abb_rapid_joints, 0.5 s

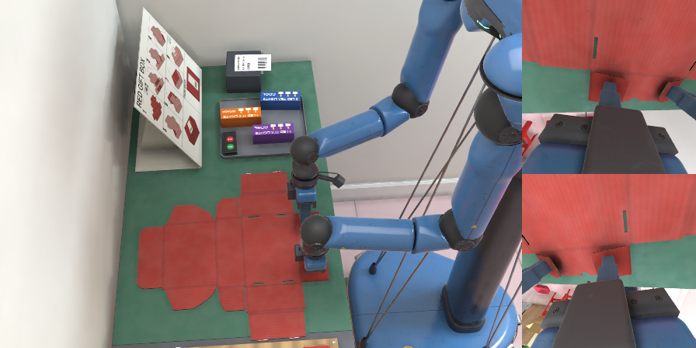R joints -26 2 91 11 -89 26, 412 -6 28, -1 21 -98, 1 -98 -21, 0. L joints -4 -4 99 12 -93 6, 410 144 29, 0 -21 -98, 1 -98 21, 0. Torso joints 759. Base. Camera 549 1071 1529, -1 -64 -77, -100 5 -3
T_ROB_R: MoveAbsJ [-26.1,2.4,91.4,10.9,-88.8,25.7], vmax, fine, tool0;
T_ROB_R: g_MoveTo 0.0;
T_ROB_L: MoveAbsJ [-4.2,-4.1,98.5,12.2,-93.5,5.8], vmax, fine, tool0;
T_ROB_L: g_MoveTo 0.0;
Set_torso [759.4];
Set_base [0.0,0.0,0.0];

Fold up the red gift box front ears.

T_ROB_R: MoveAbsJ [-26.9,3.7,95.6,8.7,-94.9,27.2], vmax, fine, tool0;
T_ROB_L: MoveAbsJ [-5.6,-3.3,103.5,9.8,-98.9,8.0], vmax, fine, tool0;
T_ROB_L: g_MoveTo 0.1;
Set_base [-0.1,0.0,0.0];
